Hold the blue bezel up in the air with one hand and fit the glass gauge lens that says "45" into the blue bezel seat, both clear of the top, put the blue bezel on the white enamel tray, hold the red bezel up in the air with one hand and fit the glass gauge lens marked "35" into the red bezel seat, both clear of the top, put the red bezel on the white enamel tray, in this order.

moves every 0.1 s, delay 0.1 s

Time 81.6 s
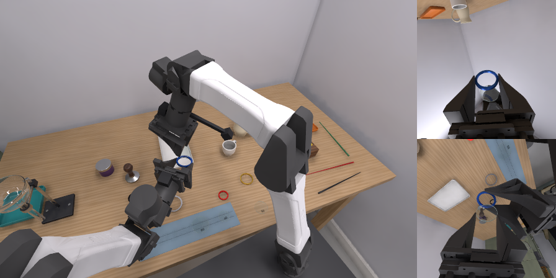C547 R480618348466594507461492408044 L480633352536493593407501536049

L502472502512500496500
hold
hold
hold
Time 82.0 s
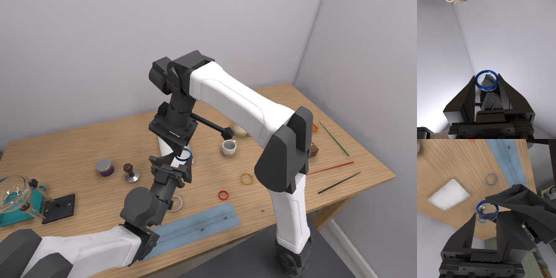C547 R480618349466594507462493408044 L480626352535483592407501536049

hold
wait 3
R500495499500503502500 L501493501
R499496499499506502500 L501492501504500499500
L501491501
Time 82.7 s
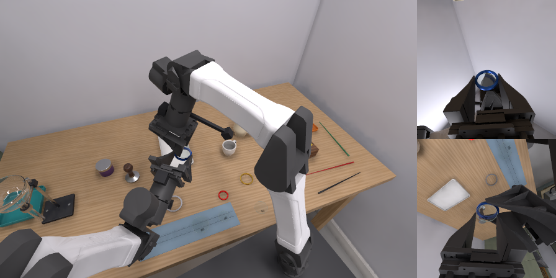C547 R480618348466594507462493408044 L480626352535482592407501536049

R499496499499506502500
R499496499 L501491501504500499500
L501491501504500499500
hold
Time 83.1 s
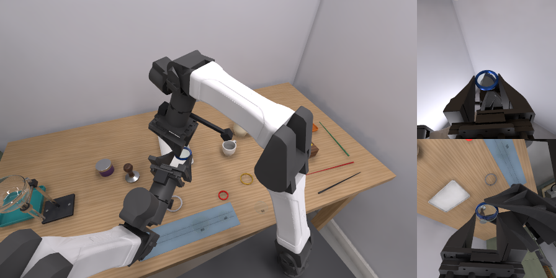C547 R480618348466594507459491409044 L480626352535482592407501536049

hold
L498491501504498498500
L496491502504497498500
L495491503504496498500
L494491503504495498500
L494491503
hold
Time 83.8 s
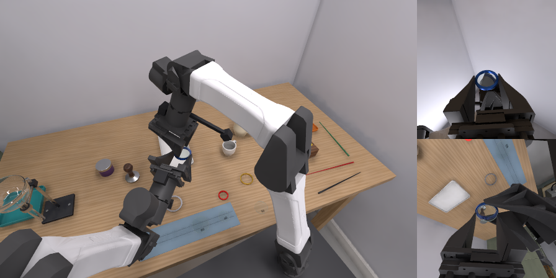C547 R479618348466594507458491410044 L479626352534482592406502535049

hold
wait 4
R501497500500501501516
hold
hold
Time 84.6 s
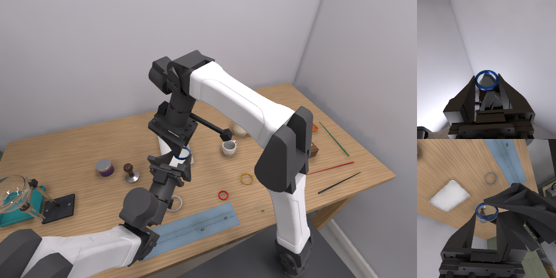C547 R479618348465594507458491410058 L479625353533481593406502534049

hold
R500497499500498501500 L499493502502498495500
R499497499501493502500 L499494501499499489500
R497497498501488503500 L499493501497499482500
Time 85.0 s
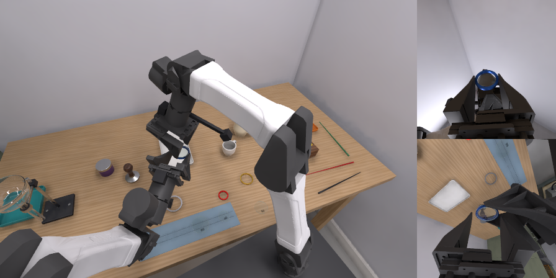C547 R479618348465594507458491410060 L478625353532480593406502533049

R495497498502483504500 L500493501496499476500
R495497498501483505500 L500492501496499476500
R495497498501486504500 L500490501498499480500
hold
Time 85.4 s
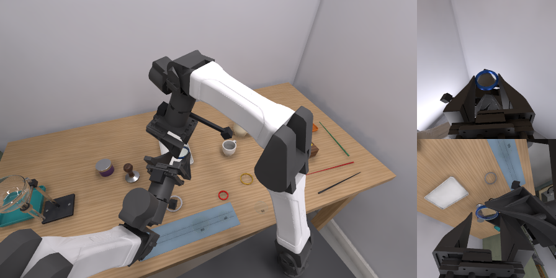C547 R478618348463593504468492406060 L478624353528480594407519532049

L500490501
hold
hold
hold
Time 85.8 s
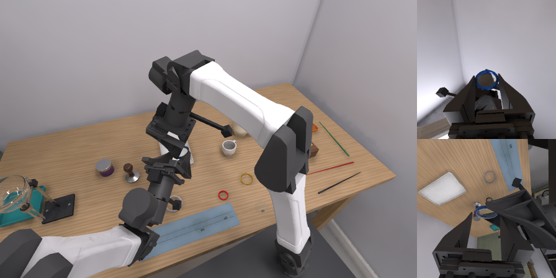C547 R478618348462593503473492404060 L478624353526480594408526531049

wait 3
R499498500 L499490501504500497500
R499499500500499501500
hold
L500491500
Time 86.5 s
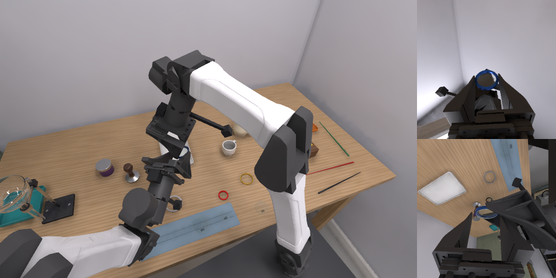C547 R478618348462592503474492404060 L478624353526480594409526531049

L501492500503500498500
hold
hold
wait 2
R499499500500499501497 L500495501
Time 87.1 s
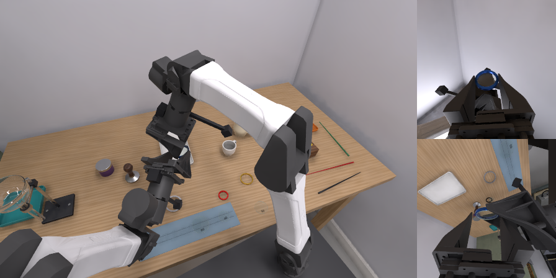C547 R478618348462592503474492404060 L478623353526479594409526531049

L500496501502500499519
R499499500500499501497
hold
R499499500500499501497
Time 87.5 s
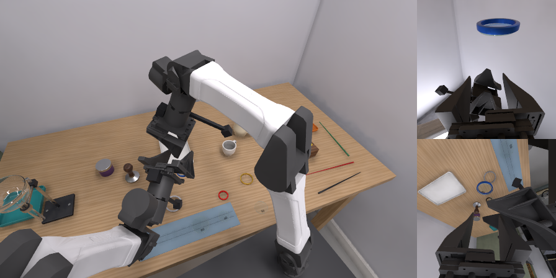C547 R478618348462592503474492404054 L478623353526479594409526531068

L500499501500500499500
R499499500500499501497 L501510501496500502500
R498500503500500501500 L500524501490500505500
R493508516502505501497 L496539501485500509500
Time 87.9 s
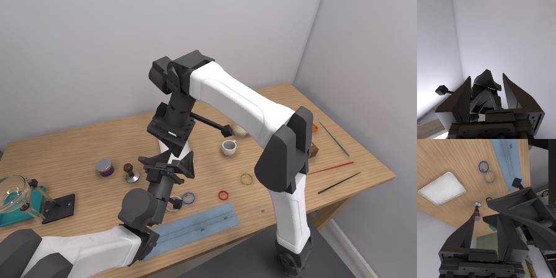C547 R478618348462592503474492404048 L478623353526479594409526531068

R487517532505510502500 L488550503481499513500
R479526550507516504497 L470548509483497517500
R473534566510521506500 L450540515487495520500
R470537576511525508497 L437530518492494521500
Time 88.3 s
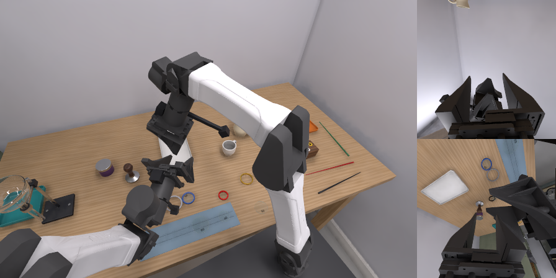C547 R476621353461592507468494405042 L476633354527493596406521528068

R469536579513526511500 L437521517495494520500
R470533580514527513497 L452514511497497517500
R471531580514527514500 L470510504498499513500
R475532578513527514497 L485507500
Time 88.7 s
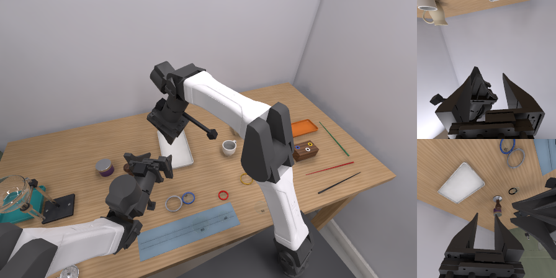C547 R469630371457587524450499414036 L458638360519500598402508519068

R478534577512527514500 L494506498498502506500
R481538575511526514497
R483542573510525514500
R486551566508523512497 L497505497
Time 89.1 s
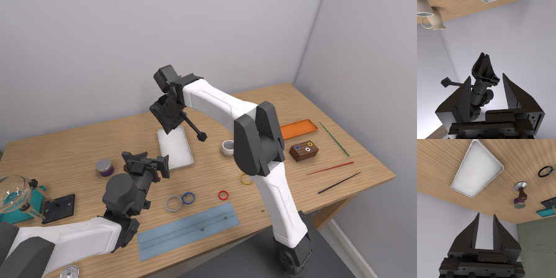C547 R463638392455578544431500428030 L456638360519501598402503519068

R489562556505519508500
R493573541501515504497
R497580527497510500500
R500583515495507498497
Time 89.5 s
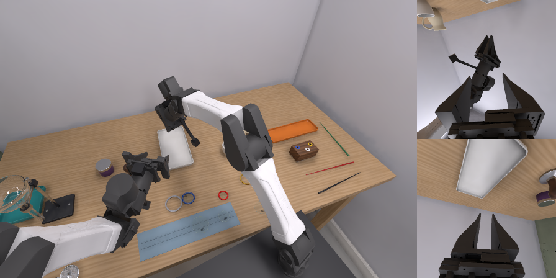C547 R460655404457574552422498438024 L456638360520501598402503520068

R503583508494505496500
R505576504494504496497
R507568502495503496500
R507555502496503497497
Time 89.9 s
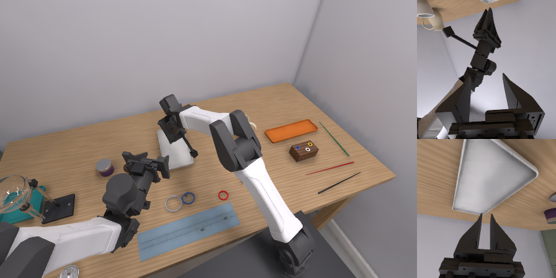C547 R460675405461579547421497439018 L456638360520501598402503520068

R507541503
R506529504499503498497
hold
R506517504500503499497
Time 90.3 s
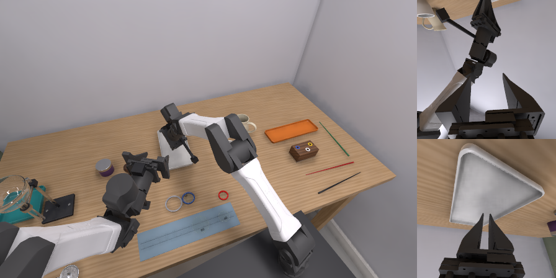C547 R460681405462580546421497439012 L456638360520501598402503520068

R506516503
R506515503499503499497
R506516502
hold
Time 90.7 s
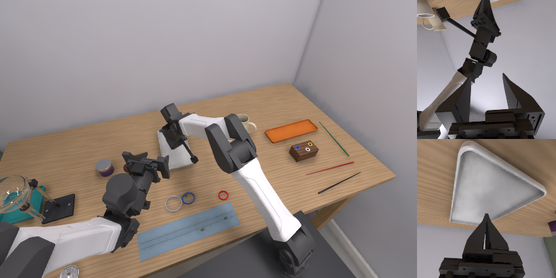C547 R460681405462580547420497439000 L456638360520501598402503520068

hold
R505500503499503499500 L482502500498498502500
R503485503500502500500 L467500503499494502500
R501473496499498499500 L448500505498490502500
R498462486499493499500 L435501506498487502500
R495452475501486500500 L436501503498488502500
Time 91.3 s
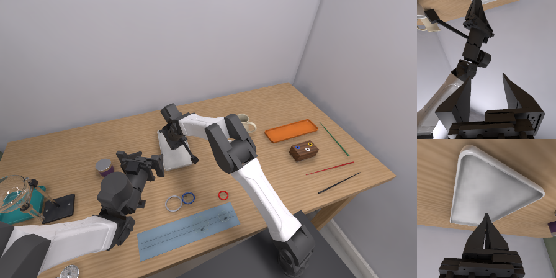C547 R460681404463581545421497439000 L446639363513502599401502513068

R493443464503479501540 L446500500499490501500
R495445452504474502540 L461498497499493501500
R498457440504470501540 L475496496500496501500
R502473433504468501533 L486493496500498501500
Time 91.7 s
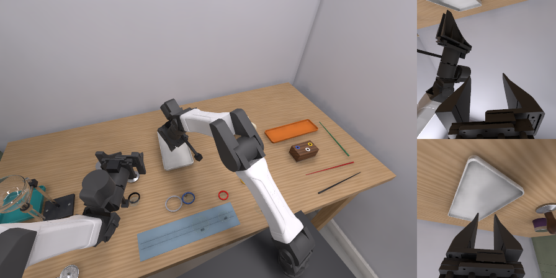C547 R461671395458582540429499429044 L433641364504503600400502503068

R508487430503467501500
R514495429503467501500
R516496431504467502500
R516495434506467504500
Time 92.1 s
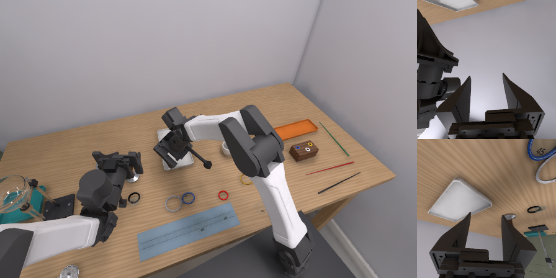C547 R468670372452584524453499412066 L432640364502503600400502502068

R516497435507467506500
R515509441507470507500
R514523449505473507500
R509533463504479505500
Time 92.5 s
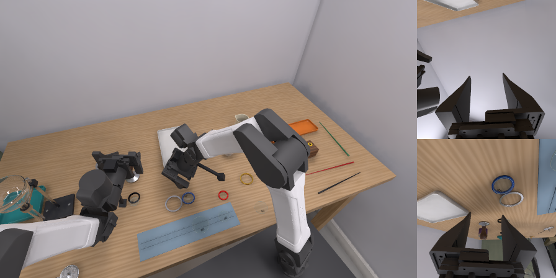C547 R476674352447584512476499403066 L432640364502503600400502502068

R504537476503485504500
R496528489
R491522496503493505500
R492517498
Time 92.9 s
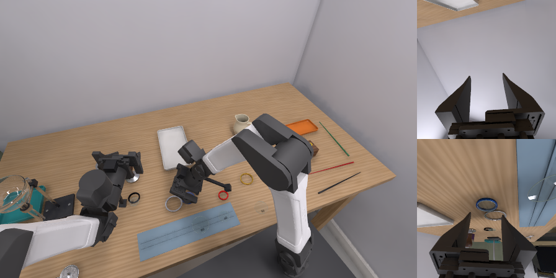C547 R478683347445583508486500401066 L431640364502503600400502502068

hold
hold
hold
hold
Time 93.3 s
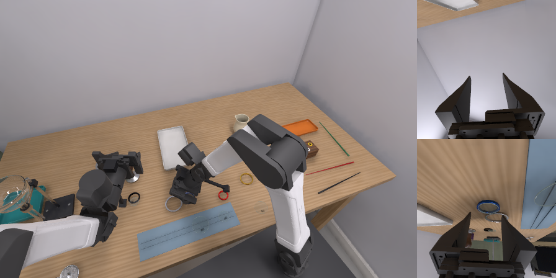C547 R477684347443582509487501401066 L431640364502503600400502502068

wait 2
R501512496500498498500
R503515498501499497500
R504519498501499496500
R505520497500499495500
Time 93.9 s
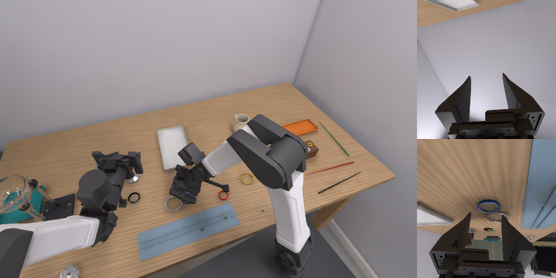C547 R477685347444582509487501401066 L431640364502503600400502502068

R506519496
R505518495500499496500
R504514496
hold
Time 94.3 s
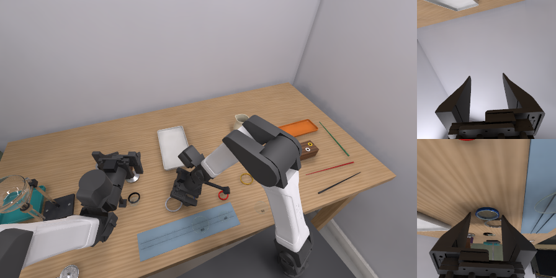C547 R478688347446584508487501401066 L431640364502503600400502502068

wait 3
R503512496500498497497
hold
R503512497500499497497
hold
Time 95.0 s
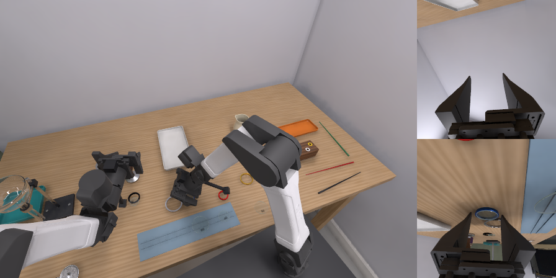C547 R478688347446584508487501401061 L431640364502503600400502502068

R503512497501499497497
hold
R503512497501499497497
hold
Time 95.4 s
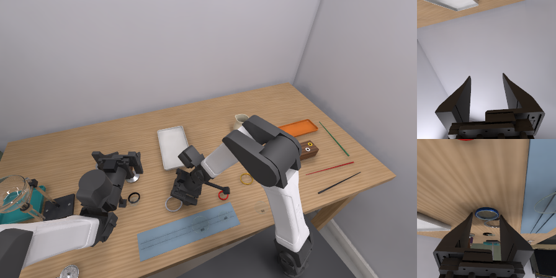C547 R478688347446584508487501401056 L431640364502503600400502502068

R504512497500499497497
hold
R504512497500499497497
hold
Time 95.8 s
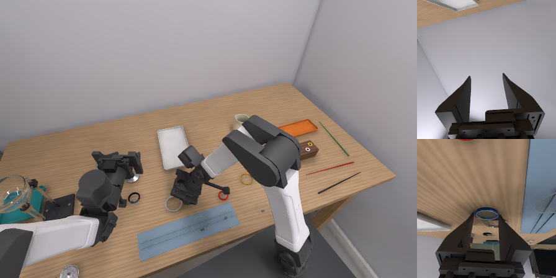C547 R478688347446584508487501401052 L431640364502503600400502502068

R504512497501499497497
hold
R504512497501499497497
hold
R501504500501499498497
R497490504503499500497
R494475511503502500500
R493459520502507500497
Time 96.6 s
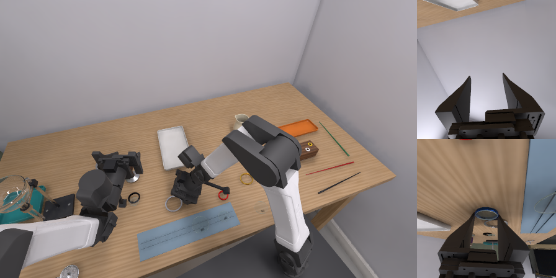C547 R478688347446584508487501401049 L431640364502503600400502502068

R489451532501512499500
R482452547500518499497
R478461557500522498500
R480474563498526496500
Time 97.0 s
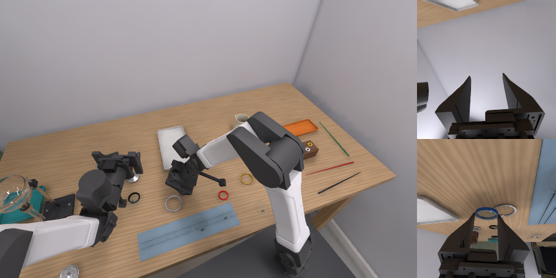C547 R472675357445582515478503403049 L431640364502503600400502502068

R484491565496529495500 L506495496500502501500
R489505563494531493500 L523496494500505501500
R493510561493532494500 L543496491500509500500
R495509562495532495500 L562495488500513500500
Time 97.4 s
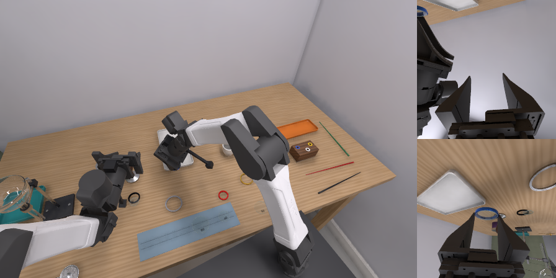C547 R463670378450582528456503410049 L434640363504503600400502504068

R497507563496532497500 L576494485501516500500
R499508561497533498500 L579492482501516500500
R501515558498532499500 L576491480501515499500
R503528553499530501500 L573490478502515499500
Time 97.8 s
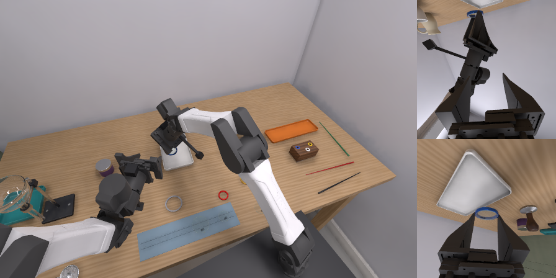C547 R459668397456580541434503425049 L456640359520503598402502520068

R507541539498525500500 L567490478502513499500
R512552521496519498500 L559489479502512498500
R513552508 L547489482502509498500
R510542502497508497500 L533489487502506498500
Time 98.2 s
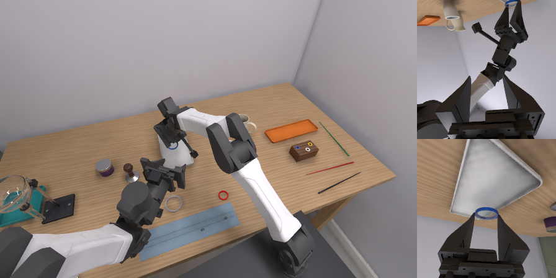C547 R460678405465582546422502438049 L475640352534503594406503534068

R505528503 L521489493
L512489497502501498500
hold
hold
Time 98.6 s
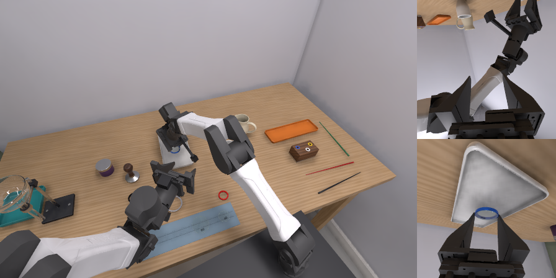C547 R460681406466581547421502439049 L479640350537503593407503537068

L503489501
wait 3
R506523497498502498500
R506528495497501497500
R507533493496501497500
R507536492495501496500
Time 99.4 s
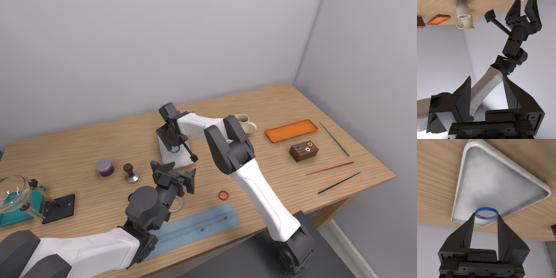C547 R460681406466581547420502439049 L479640350537503593407503537068

R508538492495501496500
R508537492495501496500
R507531493
R506524495
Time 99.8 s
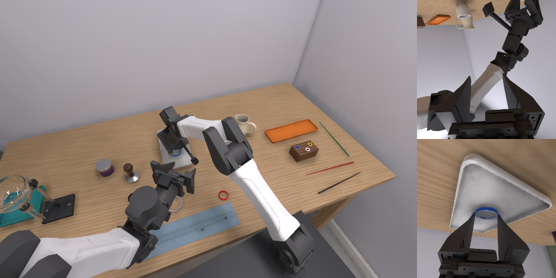C547 R461687404467583545421502439049 L479640350537503593407503537068

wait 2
R504513498499501499511
R502505500500501500500
R501503500
R501500500500501500500
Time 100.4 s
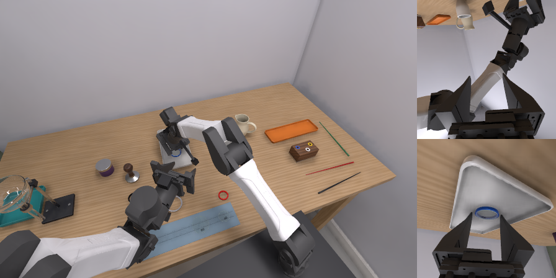C547 R461687405467583545421502439060 L479640350537503593407503537068

R500487502501501501500 L503491503501499498500
R500472502 L503492506
R509459495499502500500 L503494507
R520446486498503499500 L504496508500498498500
R533436475
R544434467499504501497
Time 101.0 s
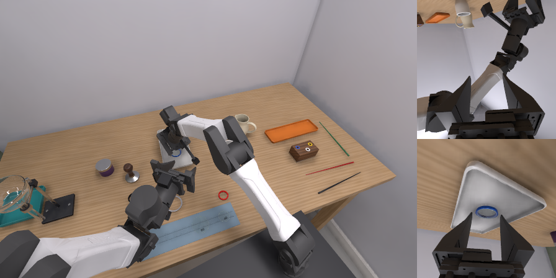C547 R464680401469585543420502439060 L480638351536501593407503536068

R553445460499505501500
R557461457499506501500
R557478453498506501500 L503505504
R556489449497505501500
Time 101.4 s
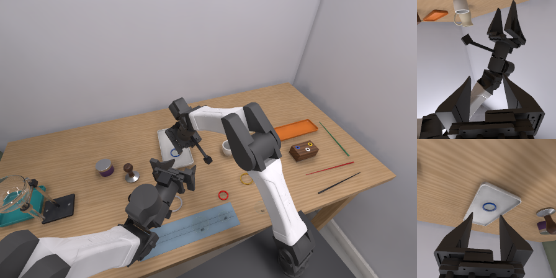C547 R480667387472586542418502442057 L479637351536501593407503536068

R552494447498505501500
R550495447499504502500
R547497449500504503500
R544502450500504503500
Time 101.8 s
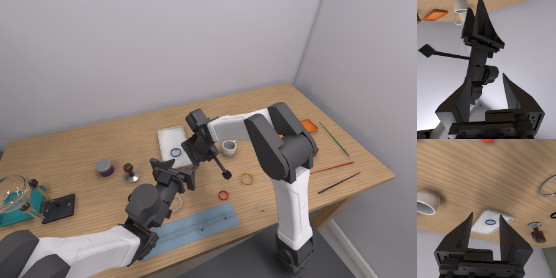C547 R495669371476590538417501444057 L480637351536501593407503536068

R540515454500504503500
R535529459499503502500
R527539468498503502500
R518542479498502501500
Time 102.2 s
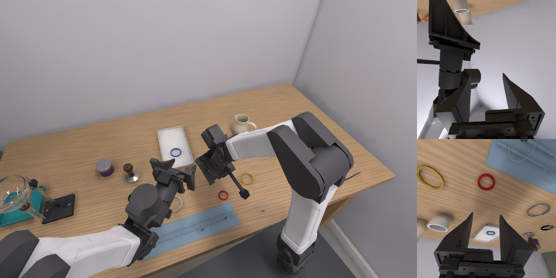C547 R508674355479591535416501446057 L480637351536501593407503536068

R506532493
R498524503
R496517505
hold
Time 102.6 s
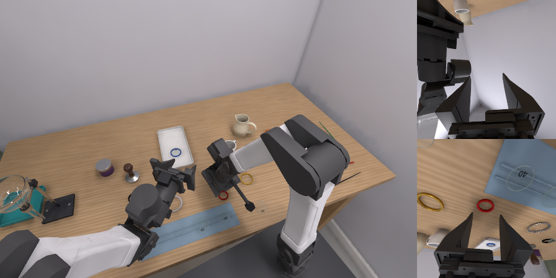C547 R512684351480592534415501447057 L480637351536501593407503536068

hold
hold
hold
hold
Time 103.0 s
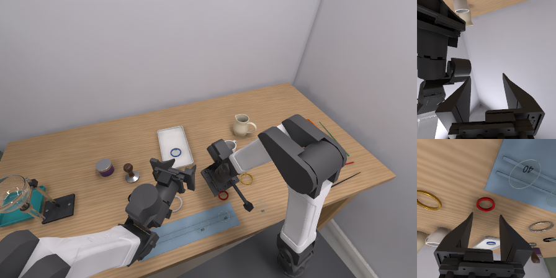C547 R511684353478591536415501447057 L480637351536501593407503536068

hold
R504511496497503500500
R507514496496504499500
R508518495495504499500
R509519493495504498500
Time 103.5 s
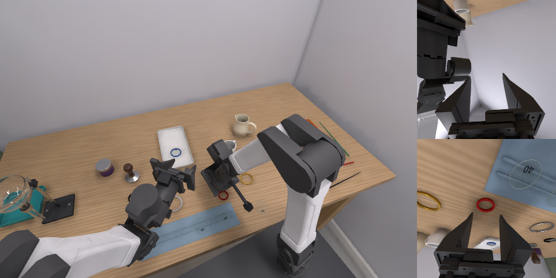C547 R512686352480592535415501448057 L480637351536501593407503536068

R508518493495503498500
R506516492495502499500
R505514493496502499500
hold
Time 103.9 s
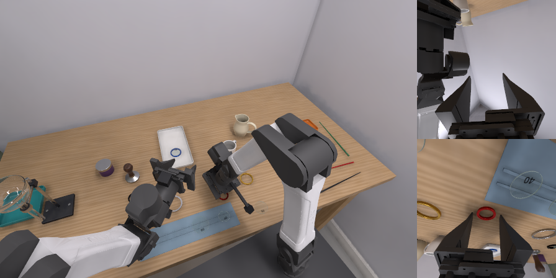C547 R513689351482593532414501448057 L480637351536501593407503536068

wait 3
R504510495497502500497
hold
R504510495497502500497
hold
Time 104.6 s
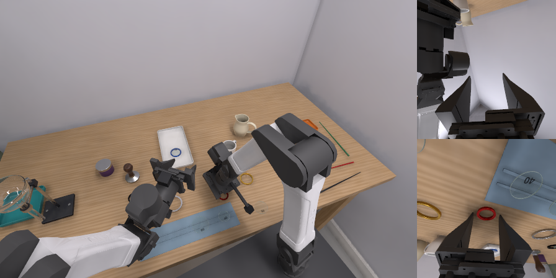C547 R513689351482593532414501449053 L480637351536501593407503536068

R504510495497502500497
hold
R504510495497502500497
hold
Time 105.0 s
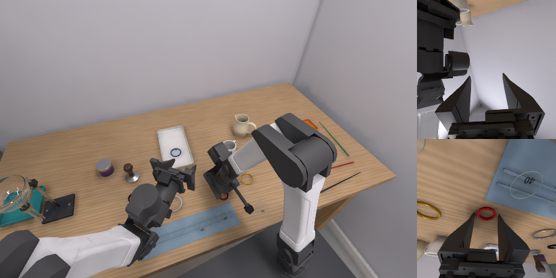C547 R513689351482593532414501449048 L480637351536500593407503536068

R504510495497502500497
hold
R503510495497501500497
hold
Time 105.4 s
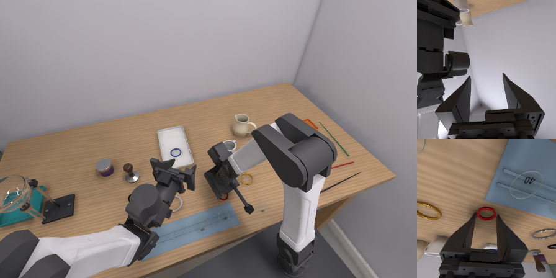C547 R513689351482593532414501449046 L480637351536500593407503536068

R503510495497501500497
hold
R503510495497501500497
hold
R503510495497501500497
